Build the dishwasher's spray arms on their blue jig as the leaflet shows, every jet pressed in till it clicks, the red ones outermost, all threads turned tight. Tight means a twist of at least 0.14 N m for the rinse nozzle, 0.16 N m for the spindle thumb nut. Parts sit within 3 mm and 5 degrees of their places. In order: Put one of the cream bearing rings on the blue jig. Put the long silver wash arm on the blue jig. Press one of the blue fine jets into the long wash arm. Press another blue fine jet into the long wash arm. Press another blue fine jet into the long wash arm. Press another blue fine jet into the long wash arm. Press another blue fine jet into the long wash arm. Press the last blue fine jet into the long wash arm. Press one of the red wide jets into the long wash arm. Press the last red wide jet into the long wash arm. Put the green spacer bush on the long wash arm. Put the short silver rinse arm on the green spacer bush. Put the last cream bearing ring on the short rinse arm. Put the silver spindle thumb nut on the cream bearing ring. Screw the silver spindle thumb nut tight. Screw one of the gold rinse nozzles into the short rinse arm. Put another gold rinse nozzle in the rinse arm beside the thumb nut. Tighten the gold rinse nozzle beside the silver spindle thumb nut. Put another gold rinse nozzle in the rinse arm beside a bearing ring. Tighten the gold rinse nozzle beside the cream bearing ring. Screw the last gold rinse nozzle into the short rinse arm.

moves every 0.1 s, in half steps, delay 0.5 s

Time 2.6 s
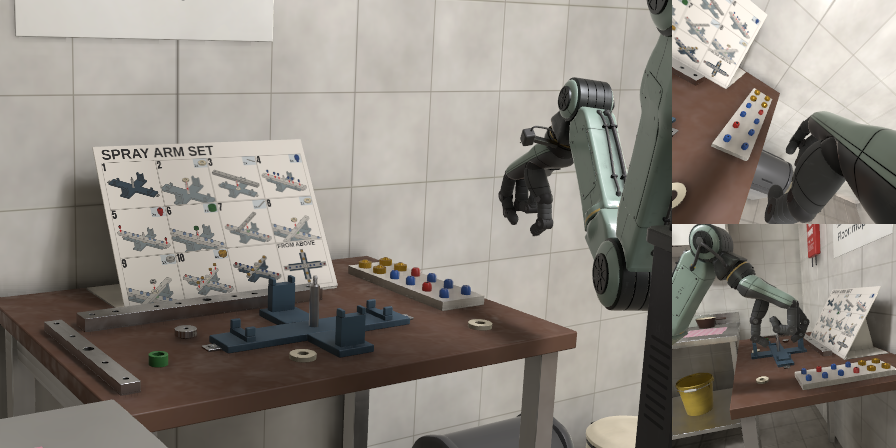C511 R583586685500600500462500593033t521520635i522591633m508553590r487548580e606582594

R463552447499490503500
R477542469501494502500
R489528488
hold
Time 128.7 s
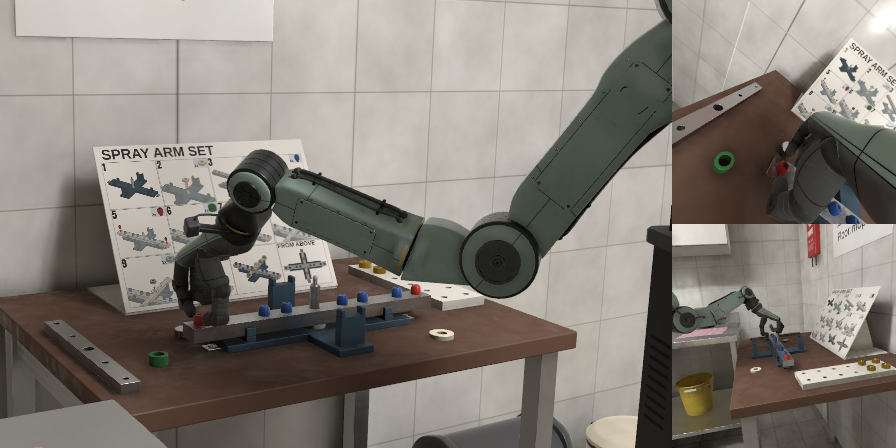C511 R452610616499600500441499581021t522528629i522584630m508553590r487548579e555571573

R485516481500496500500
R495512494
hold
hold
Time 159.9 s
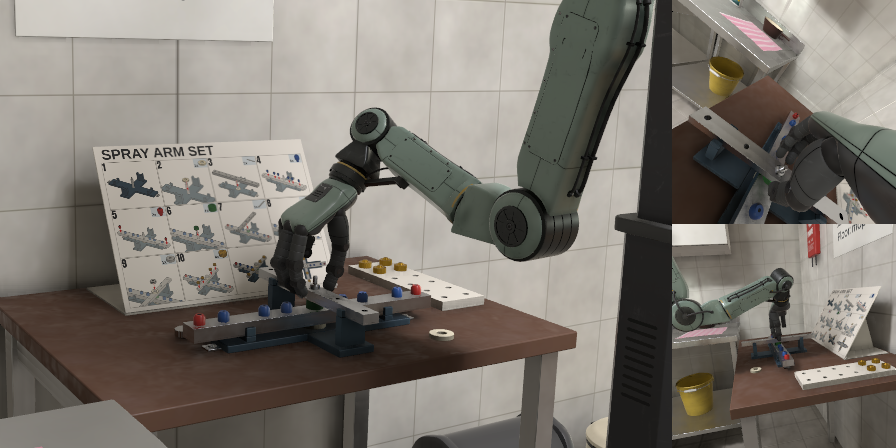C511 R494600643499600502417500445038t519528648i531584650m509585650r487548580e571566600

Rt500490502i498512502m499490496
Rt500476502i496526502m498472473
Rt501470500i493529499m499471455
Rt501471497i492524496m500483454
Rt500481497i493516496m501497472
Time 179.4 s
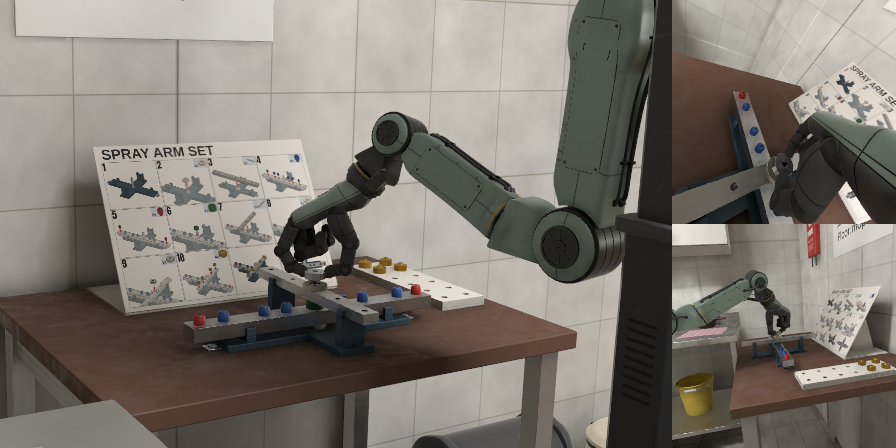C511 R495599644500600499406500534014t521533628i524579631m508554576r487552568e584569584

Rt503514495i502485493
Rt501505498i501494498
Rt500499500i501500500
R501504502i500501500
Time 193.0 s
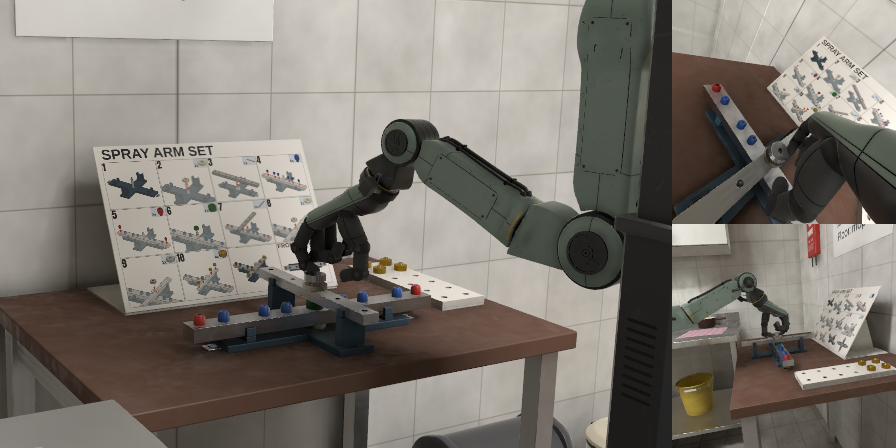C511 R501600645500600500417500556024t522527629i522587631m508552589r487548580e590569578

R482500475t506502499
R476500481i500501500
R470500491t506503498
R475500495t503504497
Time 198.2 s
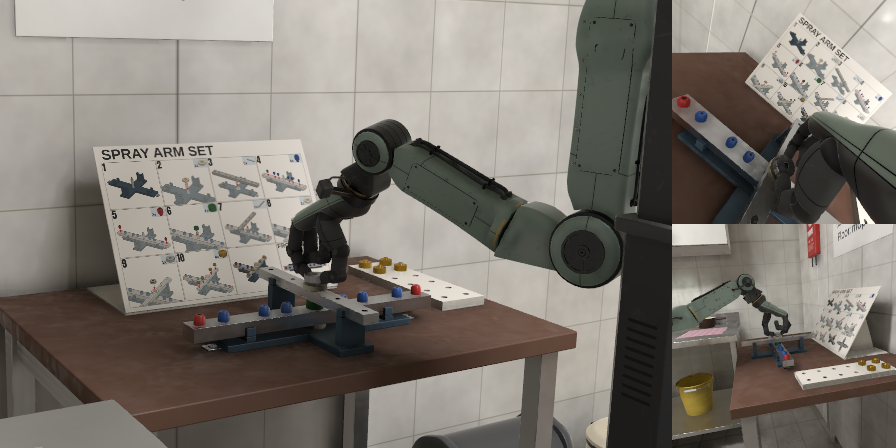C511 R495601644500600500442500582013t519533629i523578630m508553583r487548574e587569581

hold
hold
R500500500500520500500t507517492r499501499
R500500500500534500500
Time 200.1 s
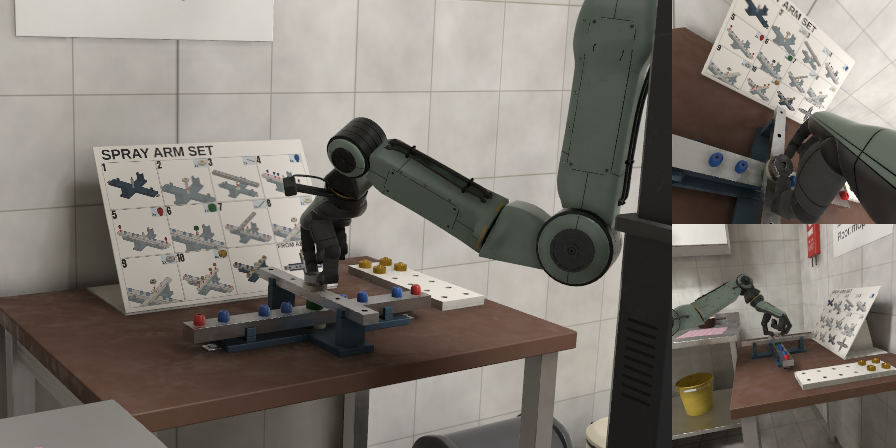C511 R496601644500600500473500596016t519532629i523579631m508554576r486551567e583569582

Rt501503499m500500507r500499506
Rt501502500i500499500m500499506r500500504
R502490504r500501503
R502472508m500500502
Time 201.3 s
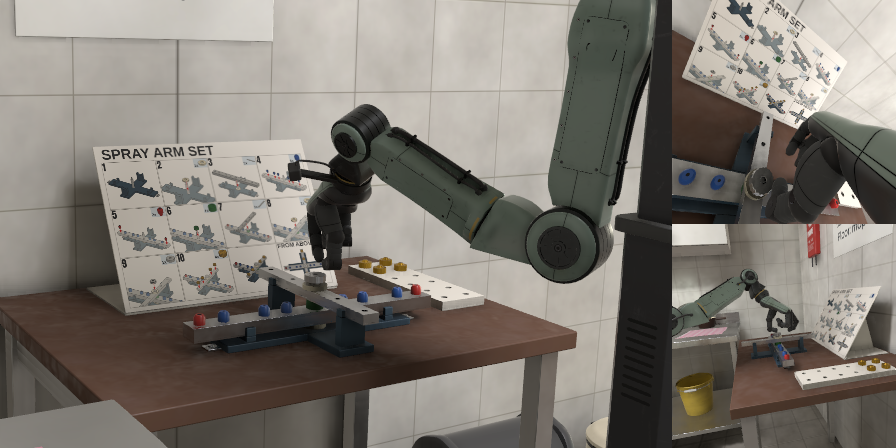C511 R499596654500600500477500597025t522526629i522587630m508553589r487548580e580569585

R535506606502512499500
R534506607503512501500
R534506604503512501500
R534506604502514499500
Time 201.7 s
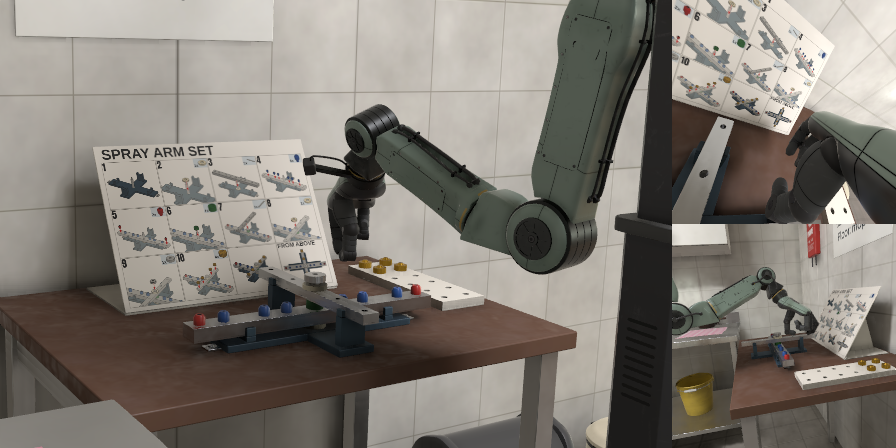C511 R506598677500600499486501599025t522526629i522587630m508553589r487548580e575568591

R535506606504514498500
R535506606504512500500
R534506604503512501500
R534506604502512499500
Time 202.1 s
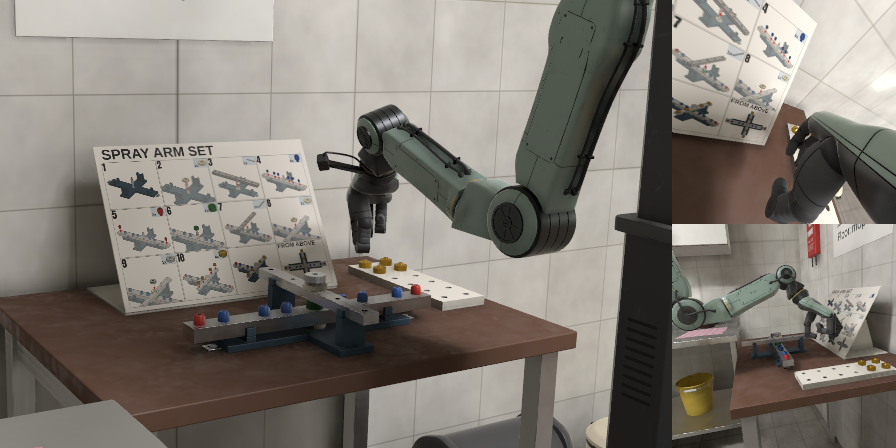C511 R514600700500600499495501600025t522526629i522587630m508553589r487548580e570565603

R533506602502512499500
R532504599503512501500
R527508581504510500500
R517516550504506498500
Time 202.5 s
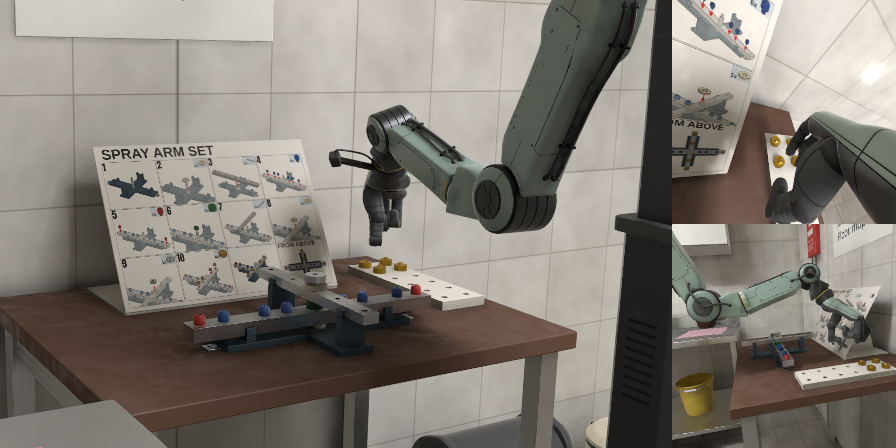C511 R522601723500600499505501600025t522526629i522587630m508553589r487548580e566560617

R507516521503504501500
R500508504503502501500
hold
hold
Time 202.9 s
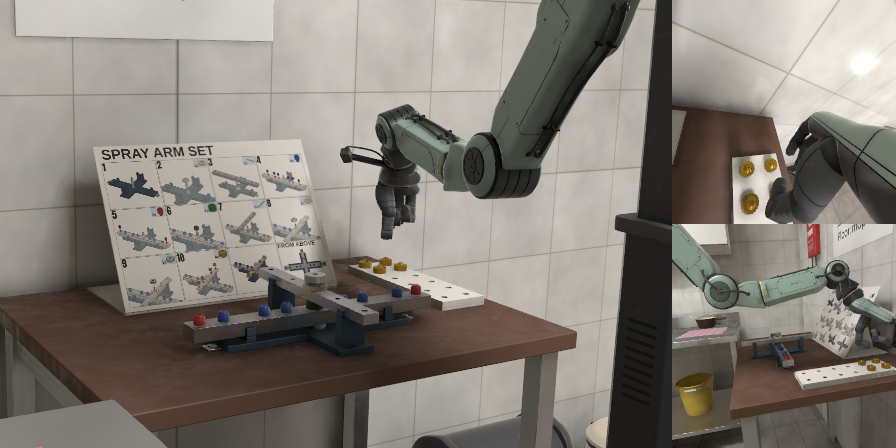C511 R529603745500600499514501599025t522526629i522587630m508553589r487548580e564550634

R498500501
hold
hold
hold
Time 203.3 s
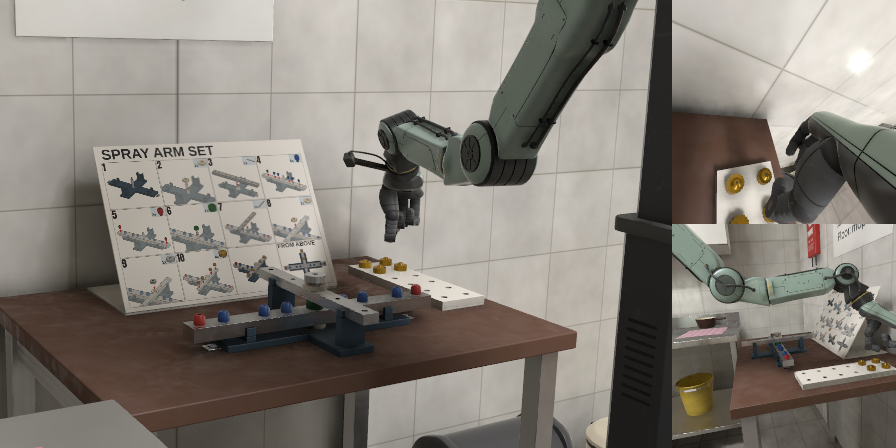C511 R531605750500600500516500599025t522526629i522587630m508553589r487548580e563546640

R496516497t500504500i500497500
R492534497t500505500i500495500
R492544497
R492544497t500500499i500500501
R496538497t501503499i501496499m500500499r500500499
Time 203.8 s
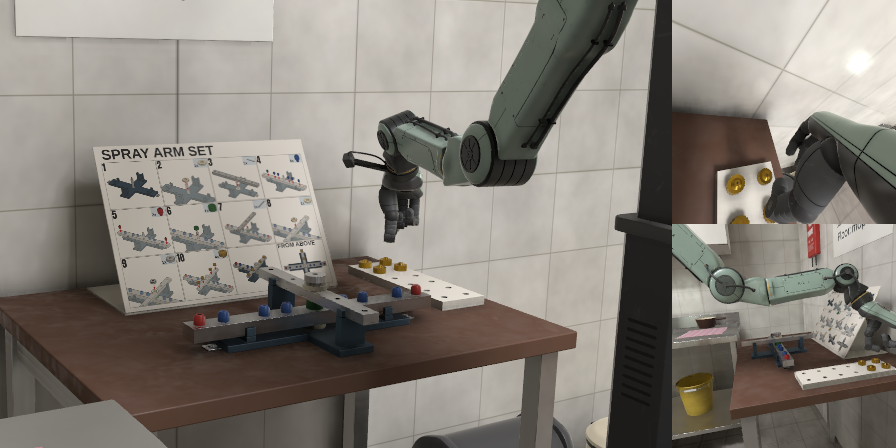C511 R531605750500600500516500599025t522526629i522587630m508553589r487548580e563546640

R499528498t500498500i500499500m500500501r501500500
R502514499t500501501i500499500r500500501
R500504500t500503499i500496499m500500499r500500499
R500500500t501509497i502491497m500499496r500500496
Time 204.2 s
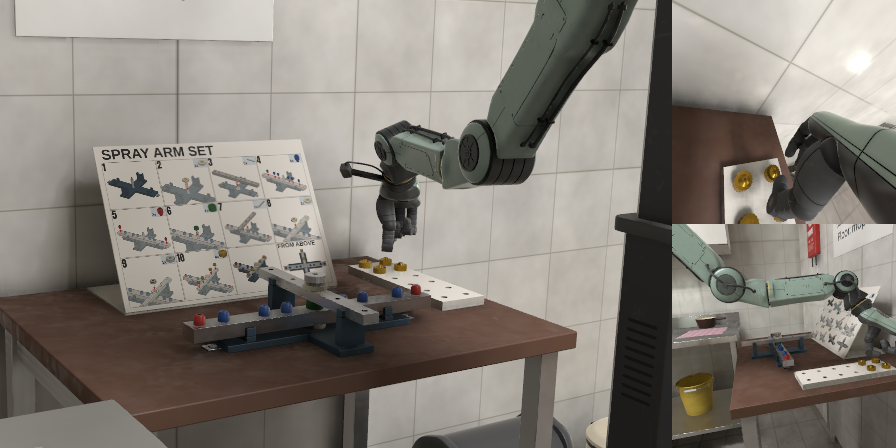C511 R529611749500600500516500599019t522530629i523582630m508553589r487548580e562546640

Rt499500500i500501500m499500500r499500500
Rt500497501i500502501m500500502r500500502
Rt500500501i500499500m500501501r500500501
Rt501506498i501492498m500500497r500500497
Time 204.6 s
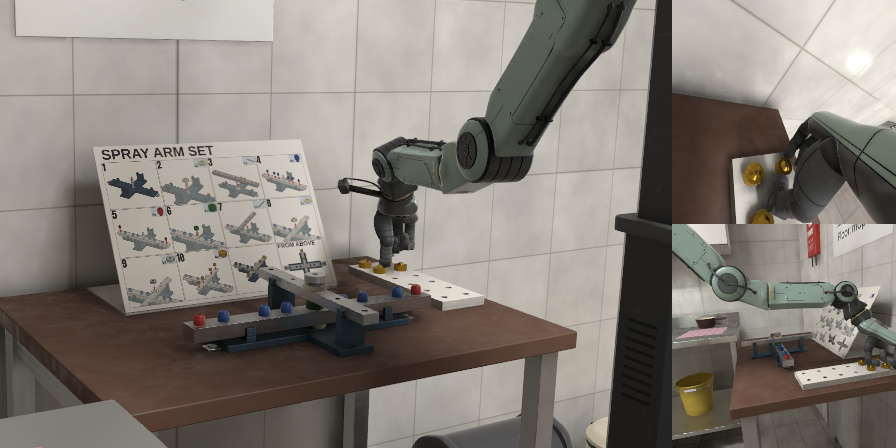C511 R529618749500600500516500599018t522530629i523581630m508552590r487548580e562545641

Rt501510497i502490497m500500496
Rt499500500i500501501m500500502r500500502
Rt500503500i500499500m500500501r500500501
Rt500507498i500495498m500500497r500501497
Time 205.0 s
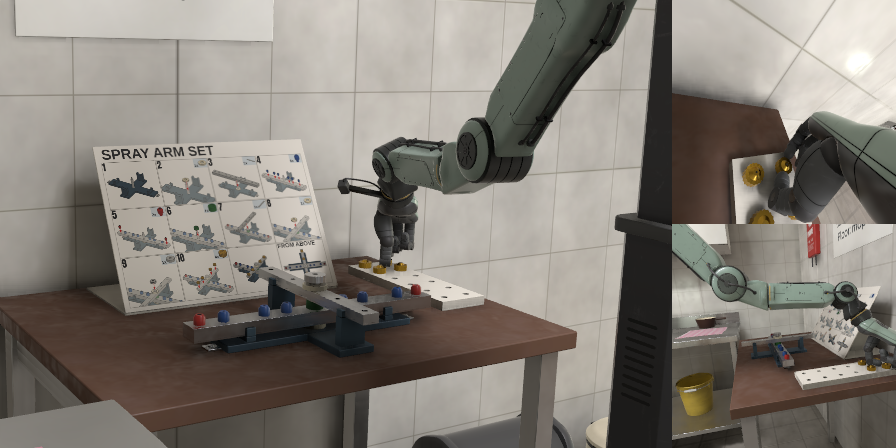C511 R529618749500600500516500599014t522533628i524579630m508552589r486548579e562545641

Rt501509497i501492497m500500496r500500496
Rt501510496i501491496m500500496r500500497
Rm500500496r500500497
Rr500501497
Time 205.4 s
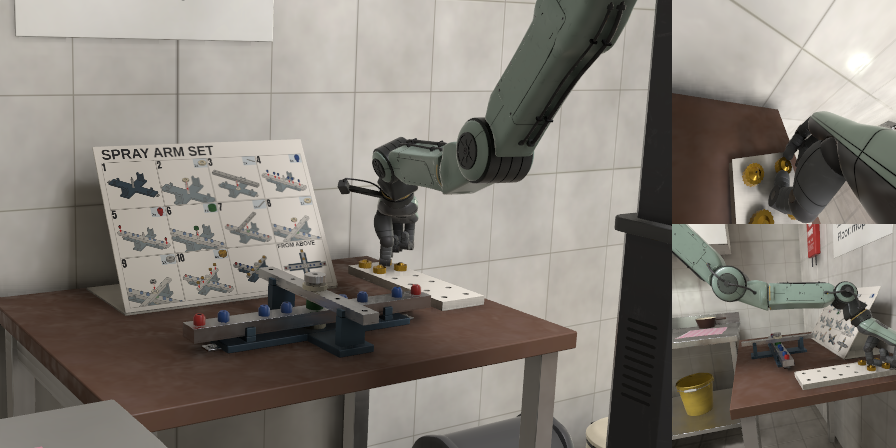C511 R529618749500600500516500599009t523535628i525575629m508552587r486548577e562545641

Ri502491497m500500496r500501497
Rt501509497m500500496r500501497
R500498500
R500490500i501491496m500501497r500501497
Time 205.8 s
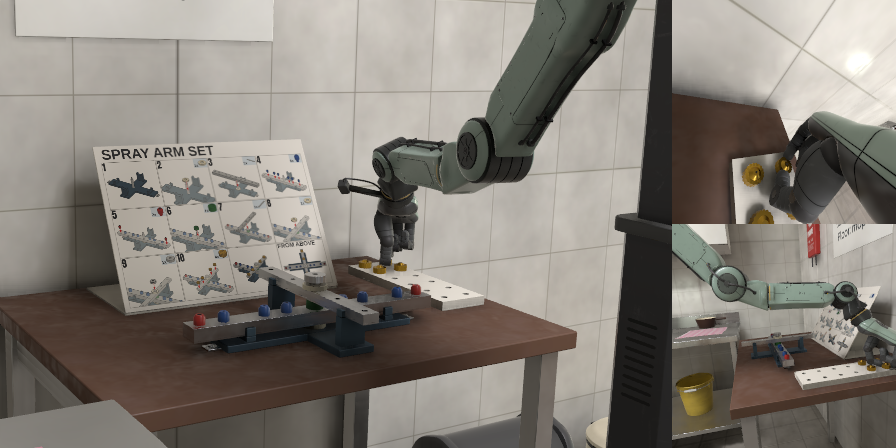C511 R529618749500600500516500599008t522537628i524575629m508552584r486549575e562545641

R499478498
R494466489500496500500
R490462476500490500500
R478468450500480500500
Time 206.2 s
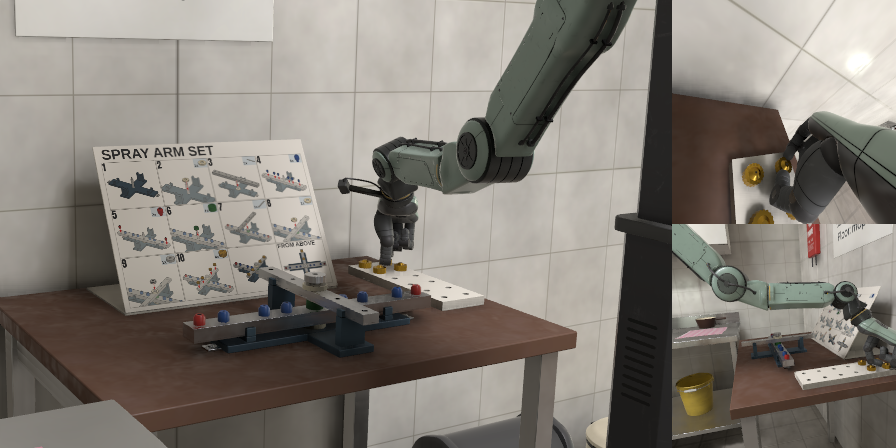C511 R529618749500600500516500599008t522537628i524575630m508553579r486550571e562545640

R469480424498470501500
R461484410497464499500
R460484406499462498500
R458484407498462501500
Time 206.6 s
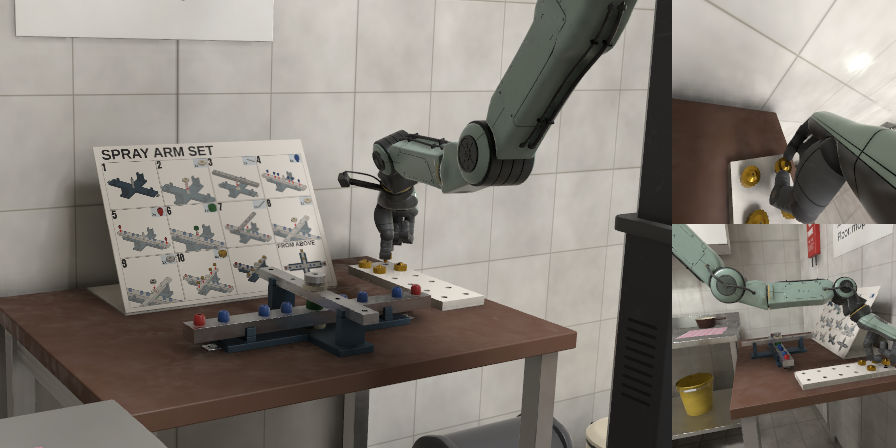C511 R528613748500600500515500599009t522537628i524575630m508553576r486551568e562547639

R454484409498460501500
R449482412498460501500
R445484413498462501500
R441484418497462499500
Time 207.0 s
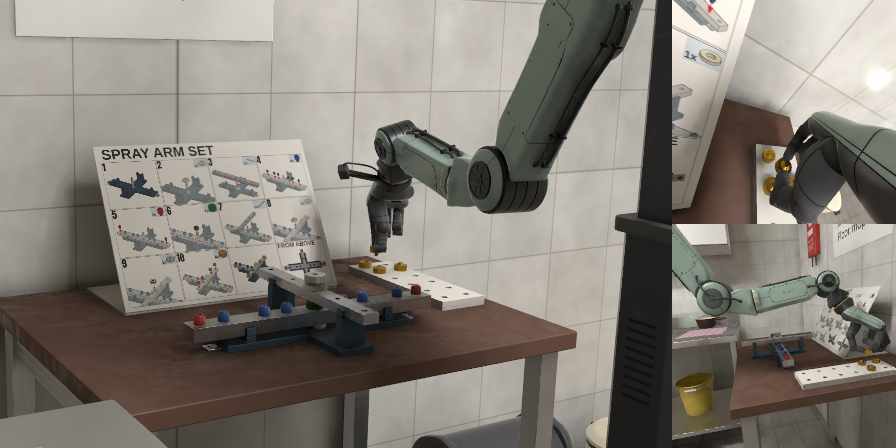C511 R522608734500600500494500600009t522537628i524575630m508553576r486551568e566556626

R437482420497462499500
R432482423496462502500
R430484426496460502500
R426484428498460501500
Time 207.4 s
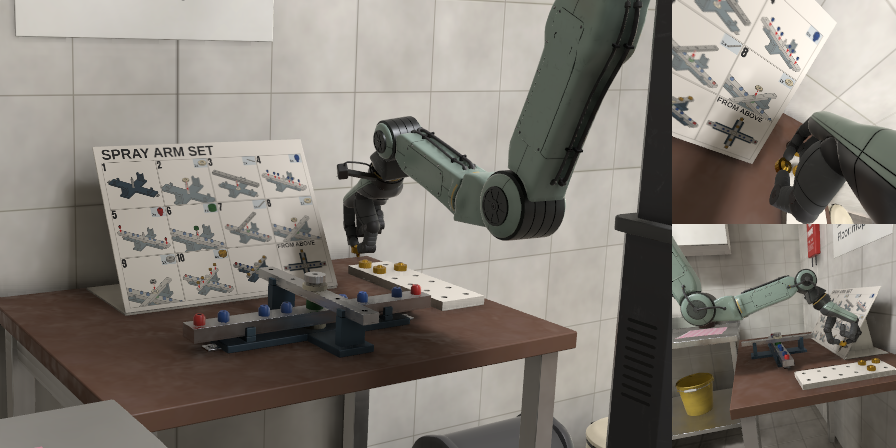C511 R512604713500600501466499594009t522537628i524575630m508553576r486551568e569562613

R422482430498462501500
R424482434498464501500
R432484439498466501500
R450496456498474501500
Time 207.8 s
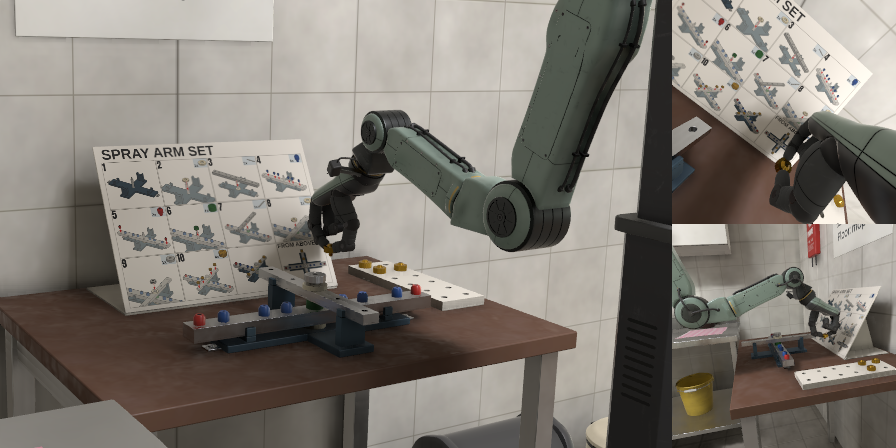C511 R499600696500600501441499580009t522537628i524575630m508553576r486551568e569564606

R471510475498484501500
R487512489
hold
hold
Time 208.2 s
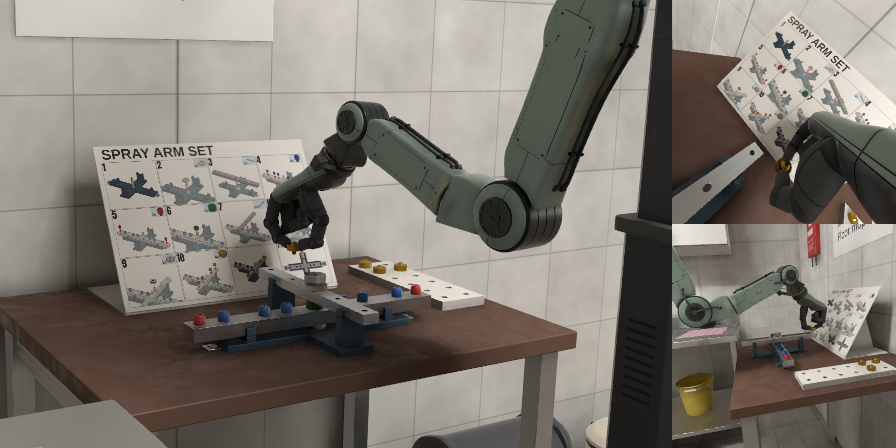C511 R483596680501600501420500560009t522537628i524575630m508553576r486551568e565564605

hold
hold
R498514501
R498528501498500501500
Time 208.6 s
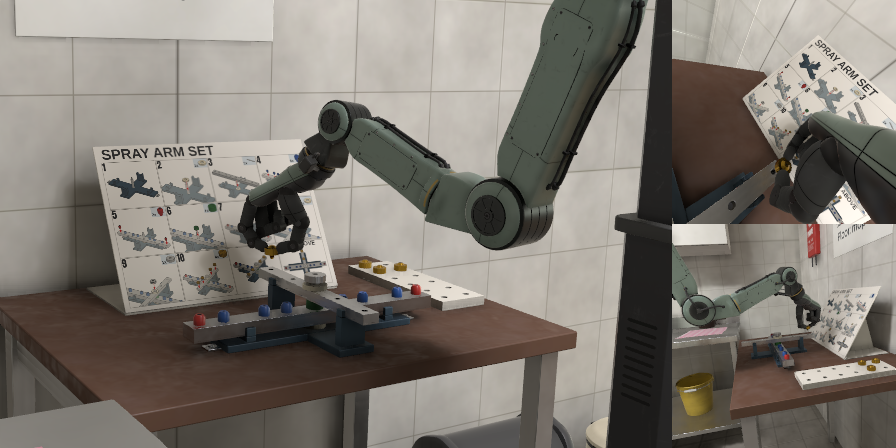C511 R475597674501600501413500549009t522537628i524575630m508553576r486551568e563563605

R498530501
R500524500
R500512500
hold
hold
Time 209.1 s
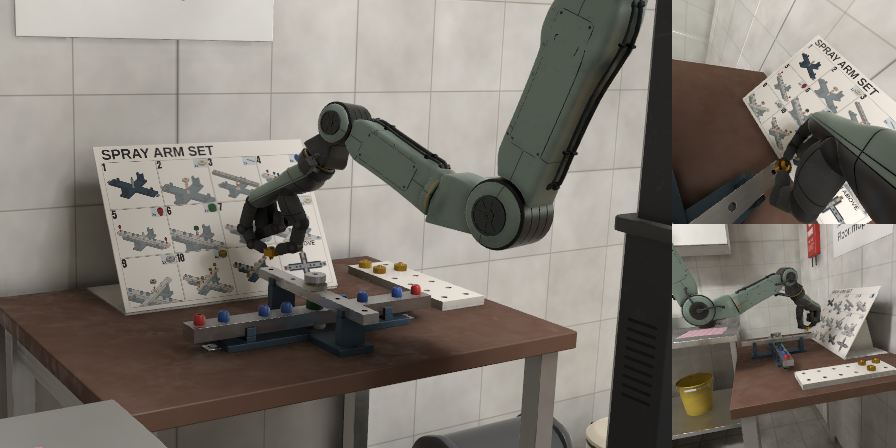C511 R475598674500600500413500549009t522537628i524575630m508553576r486551568e563563605

R500504500500506500500t502515494i503486493r500501500
R500504500500512500500t502518492i503484491
R502504499499524498500t502519492i503483491
R502504499499538498500
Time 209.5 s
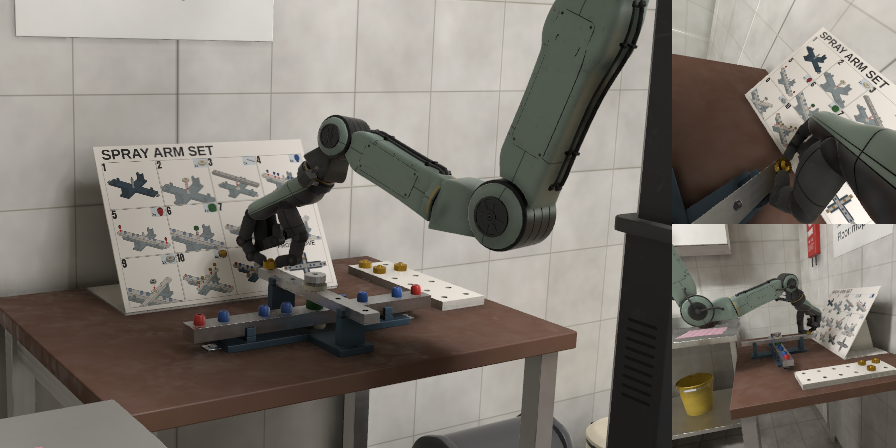C511 R475602674500600500413500549009t522536628i524575630m508553576r486551568e563563604

R502504499502550499500
R502504499502558499500
R501504497499562498500
R501504497499562498500
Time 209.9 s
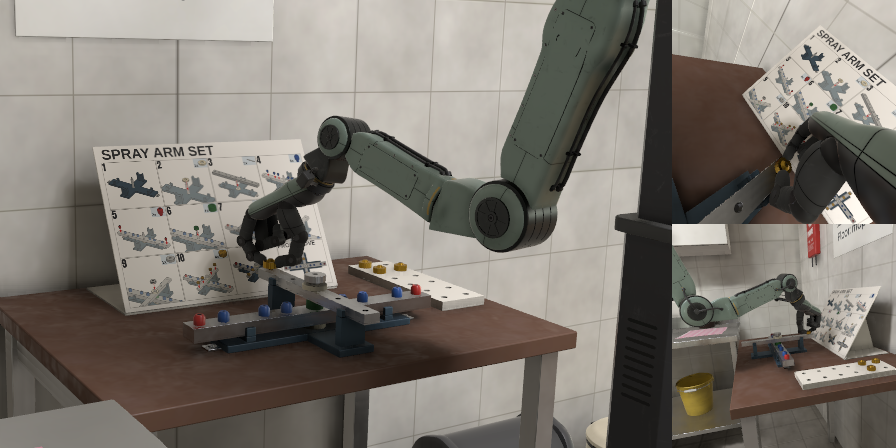C511 R475602674499600500415499553009t522537628i524574630m508553576r486551568e564564604

R499504498500548500500
R500502500502532499500
R500502500501516497500
R500504500499506498500
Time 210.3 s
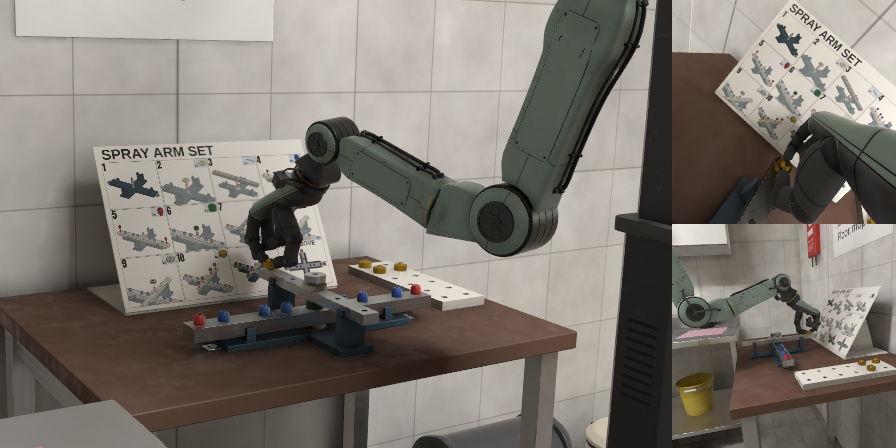C511 R475602674499600500439500579008t522537628i524575630m508553576r486552568e563564600

hold
hold
Rt502510496i502490495
R500504500499496498500t500501500i500499500
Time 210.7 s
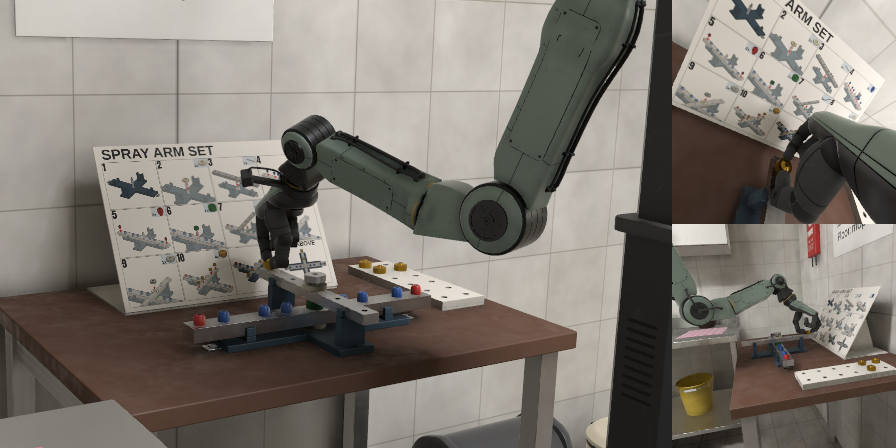C511 R475602673499600500470499596008t521537628i524575630m508553576r486552568e559563599

R500502500500484500500t500499500i500501500
R498500501500472500500
R498498501500468500500t500499500i500501500
R496496500500468500500t500498500
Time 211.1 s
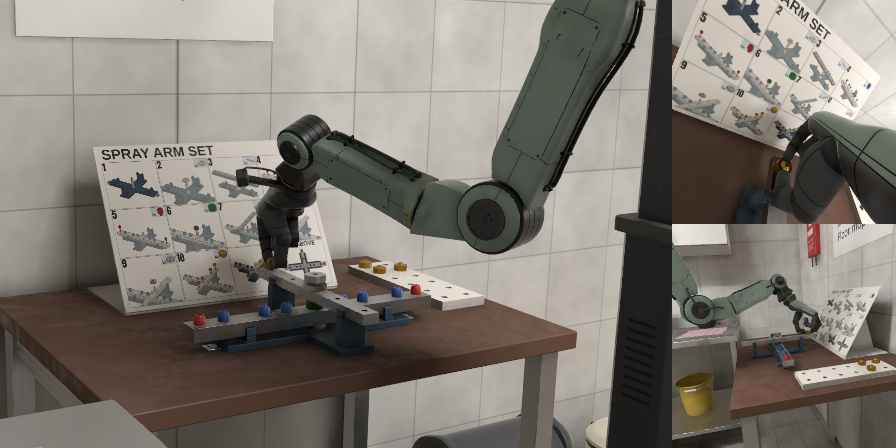C511 R475602673500600500473500596008t521537628i524575630m508553576r486552568e559563599

R488496495500480500500t500497501i500502500
R484498486t500497500
R497500472t500499500i500502500m500500502r500499502
R514500466m500499507r500498506
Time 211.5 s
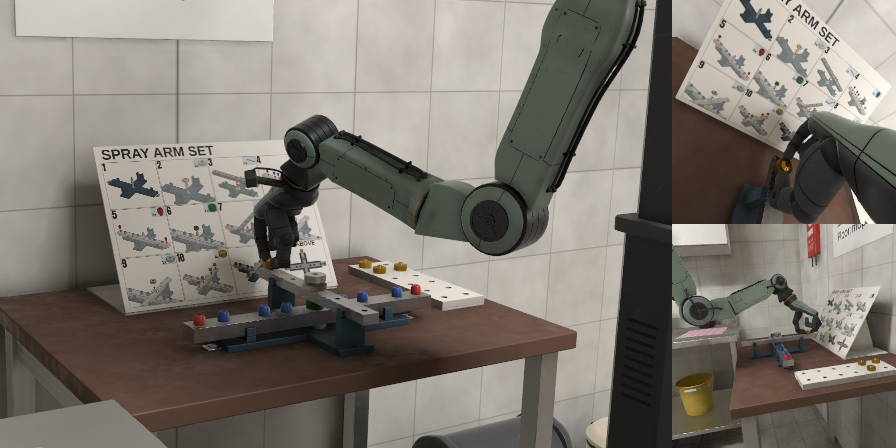C511 R475602673500600500459500591011t522535628i524576630m508553576r486552568e560564599

R514500484i500501500m500500507r500499506
R509502509m500500507r500499506
R511502521i499498499m500500504r500499504
R518502522r500499502
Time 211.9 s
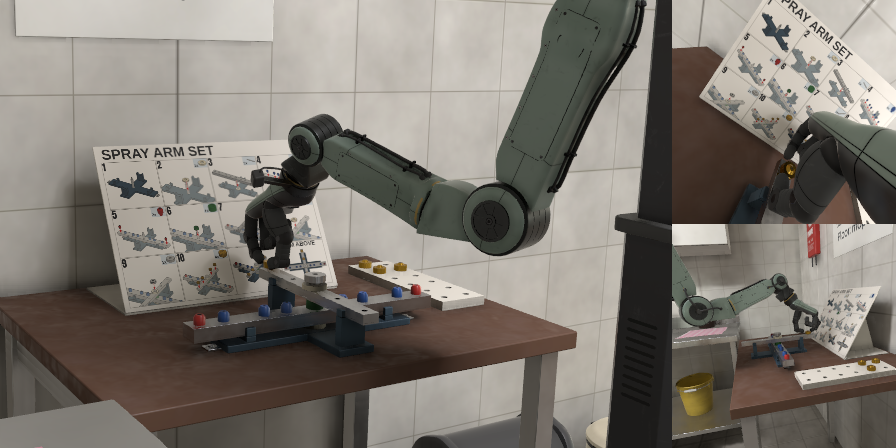C511 R473602671500600500449500586015t521532629i524578630m508554576r486552568e561564599

R527502517
R531502508
R528500497
R518502495i500494499
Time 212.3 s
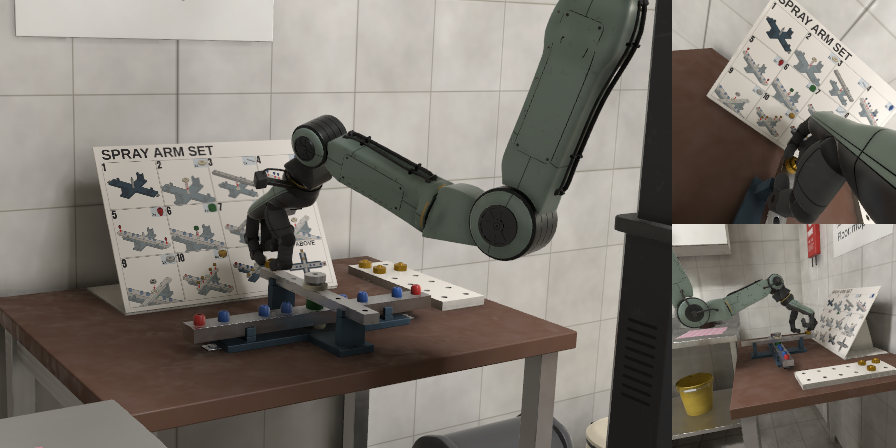C511 R474602668500600500448500586015t521532629i524579630m508553584r486550575e563565597

R489504526
R466504556i500493499
R471500540i500498499m500500501r500500501
R488500504i500501500m500500502r500500502
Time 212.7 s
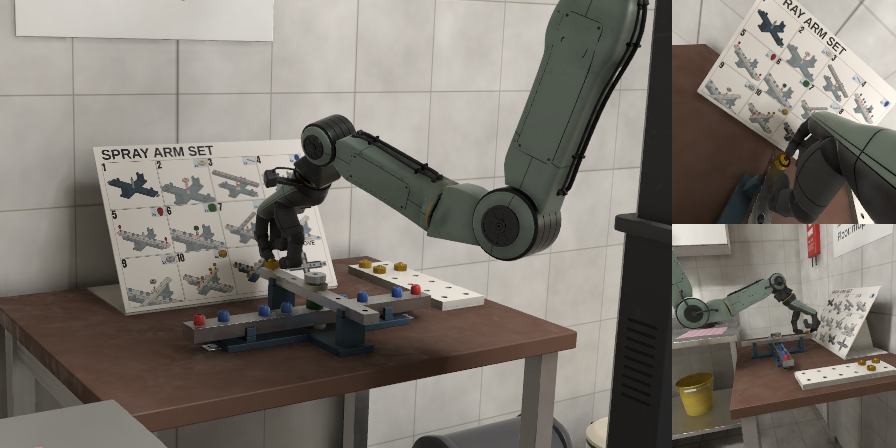C511 R479602672500600500449500586017t521533629i522584631m508553586r486549576e564565598

R489500483501500502500t505503499i500502500
R483500480t506502499
R476500484
R468500490t509502498
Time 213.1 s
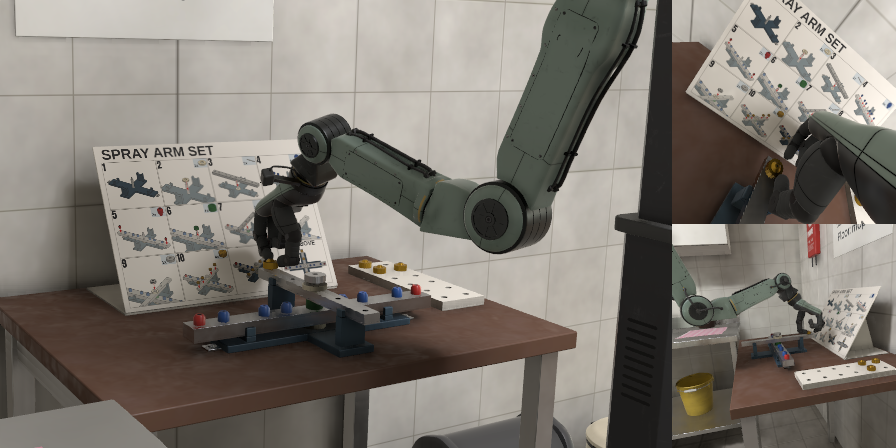C511 R476602678501600500449501586016t519530630i523578630m508553586r486549576e561563601

R466502504t508503497
R473502510t506505497
R507502478
R537500442t500503499
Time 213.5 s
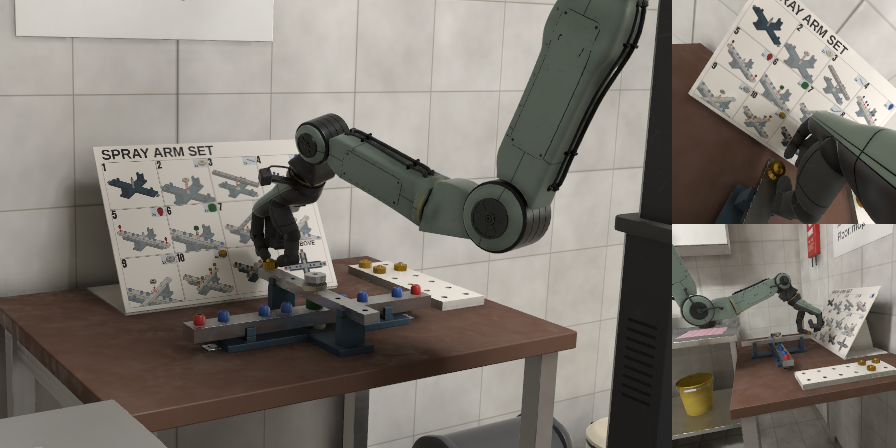C511 R475602676500600500448500586016t517531630i523579630m508553588r486549578e561563601

R534496457t497499500m500500501
R513498495t496498501r500499501
R510504519
R515502524i499497499
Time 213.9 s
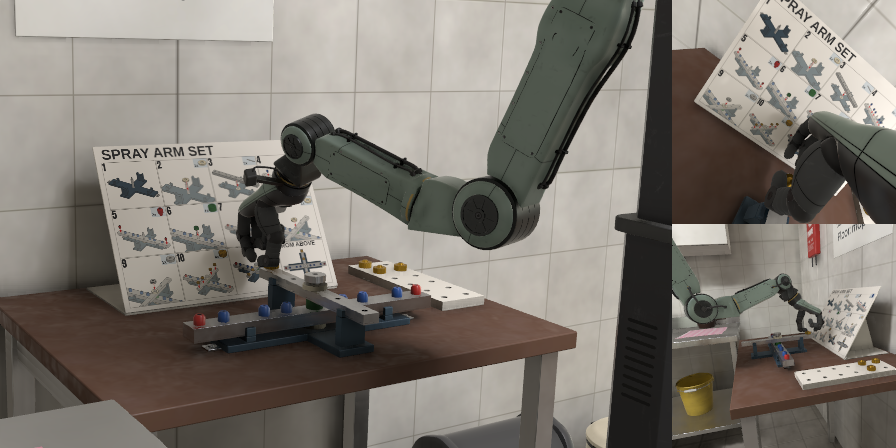C511 R470602675500600500449500586013t526534628i523579630m508553588r486549578e558562602

R525500518
R531500507i499497499
R527500495
R517502493
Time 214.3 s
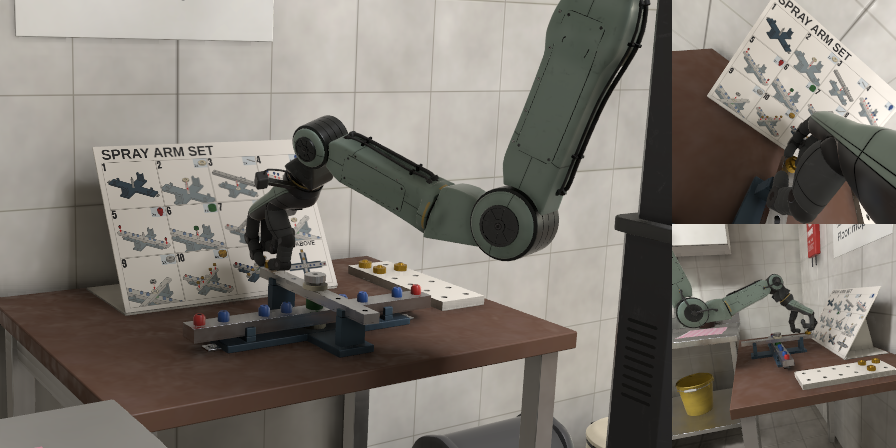C511 R474602668500600500448500585014t523534628i524581631m508553588r486548579e563565597

R491504525i500493498
R466502556
R471500540
R488500504i500501501m500500501
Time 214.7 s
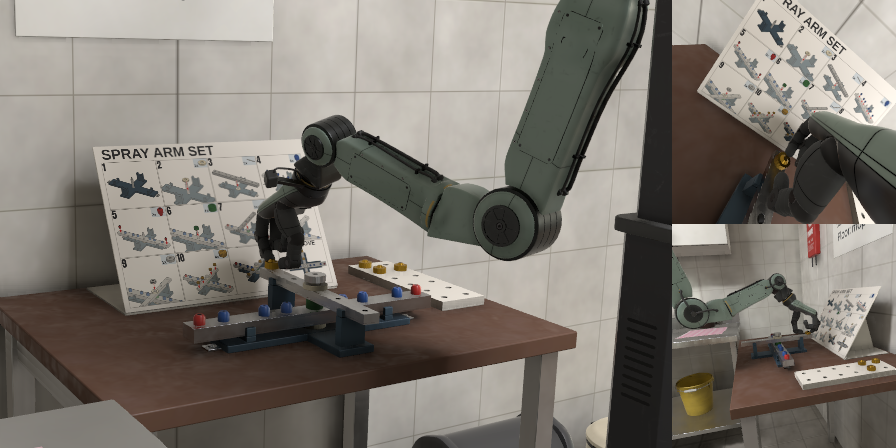C511 R479602672500600500449500586016t523533628i522584631m508553588r486548579e564565598

R487498484i500502501
R481498481t505503499i500502501
R476500484t507502499
R469500492t509502499
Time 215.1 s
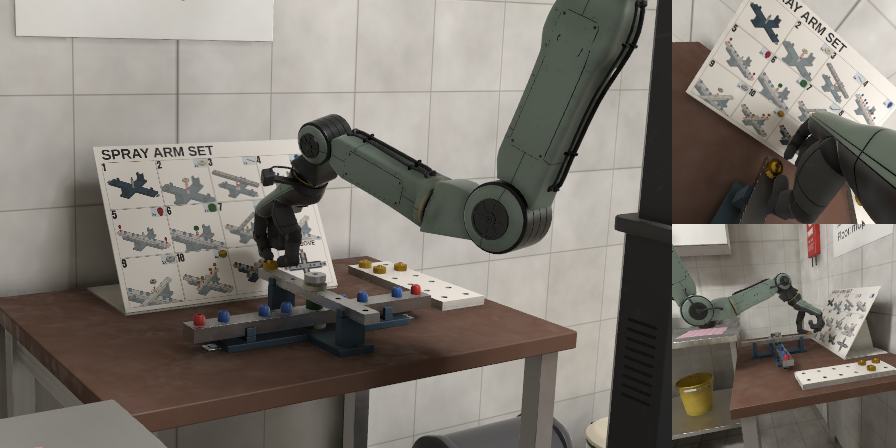C511 R476602678501600500449501586017t520530630i523578630m508553588r486548579e561563601

R465502503t509504498
R472502508t506505497
R505502479t502505497
R535500443t500503498
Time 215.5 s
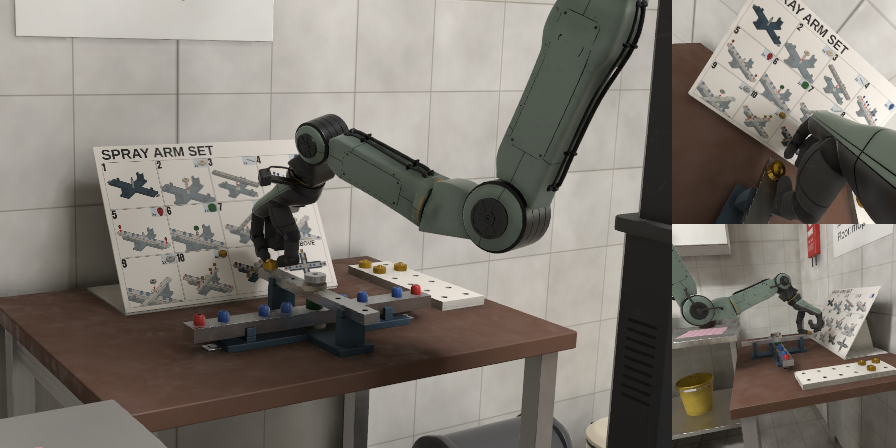C511 R475602676500600500448500586016t516531630i523579631m508553589r486548579e561563601

R534496457t498500500
R515496494t496498501
R510502519
R515504524t498498501i499496498
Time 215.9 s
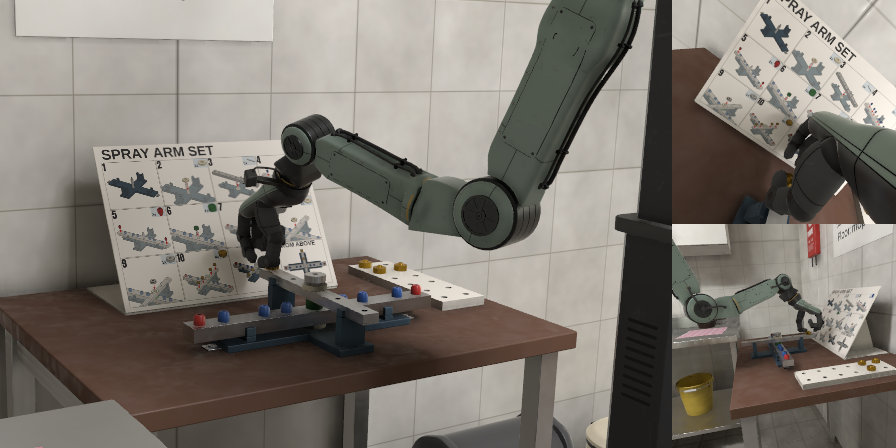C511 R470603675500600500449500586013t526534628i523579631m508553589r486548579e558562602

R524502516i499497498
R531500507i499497498
R527498495
R517500493i500494498
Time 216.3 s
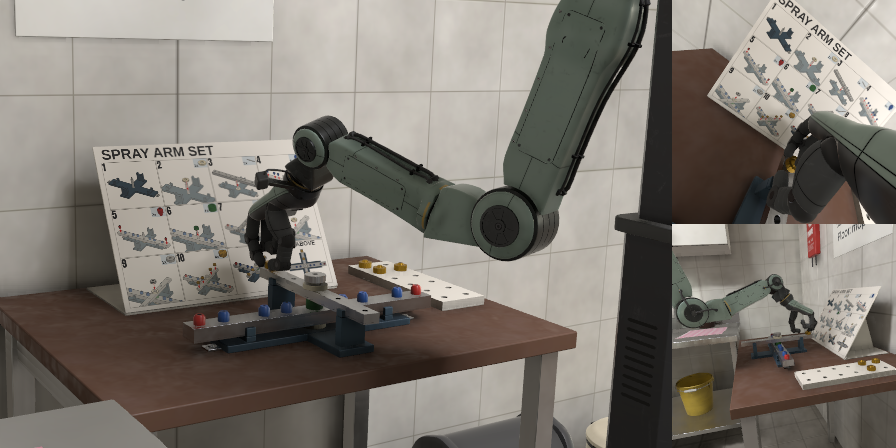C511 R474602668500600500448500585014t524534628i524582632m508553589r486548579e563565597

R492502527
R466502556i501492497
R470500538i500498499
R488500502i500501501
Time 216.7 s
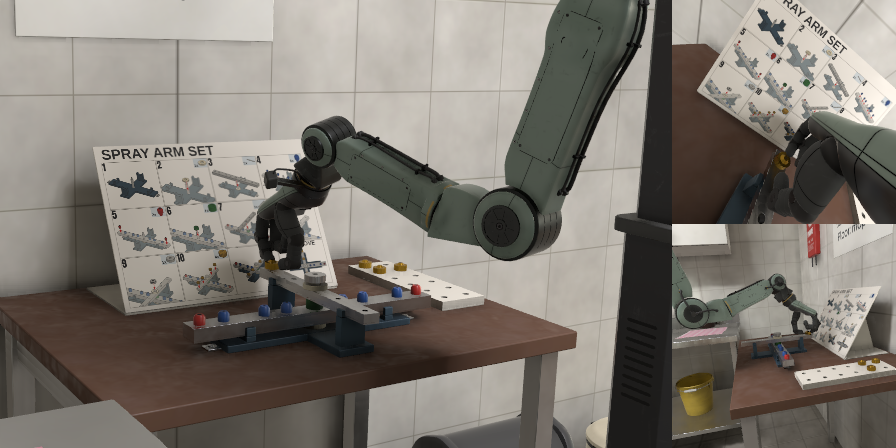C511 R479602672500600500449500586017t523533629i522584631m508553589r486548579e564565598

R487500484t504503499i500503502
R481500481t505502499
R476500484t507502499
R468500490t509502499
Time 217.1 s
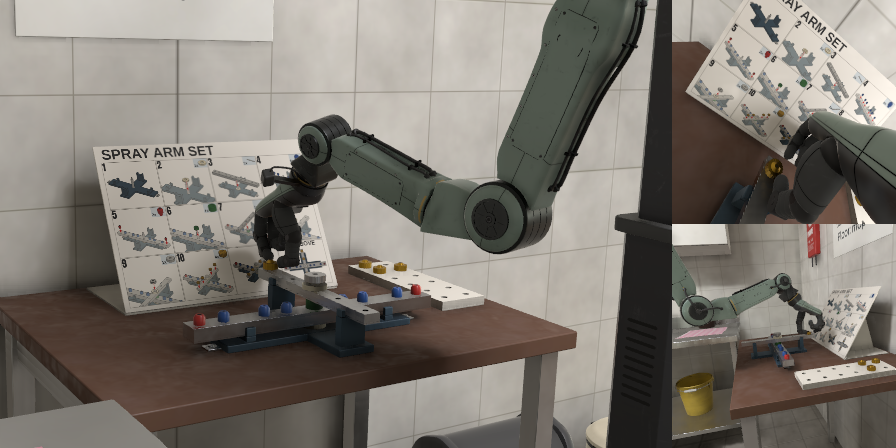C511 R476603678501600499449501586017t520530630i524577629m508553589r486548579e561563601

R465502503t509503498
R473502510t506505497
R507502478i499500500
R537500442
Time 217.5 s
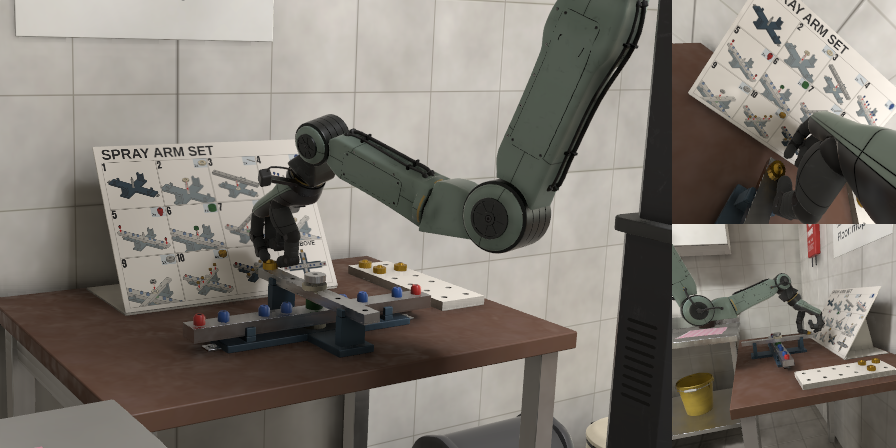C511 R475602676500600500448500586016t516531630i524580631m508553589r486548579e561563601

R534498457t498500500
R513498495t496498501
R509504518
R517502523i500496498
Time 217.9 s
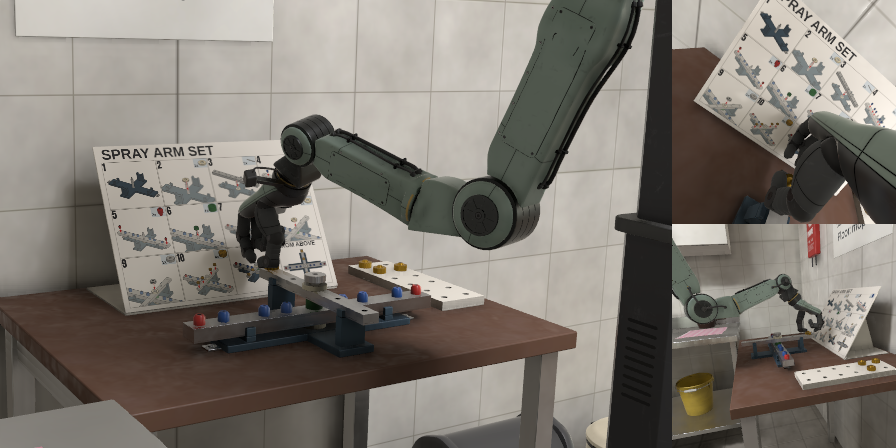C511 R470603675500600500449500586014t526534628i524580631m508553589r486548579e558562602

R526500516i500496498
R530500505
R526500493
R520502487i501494498
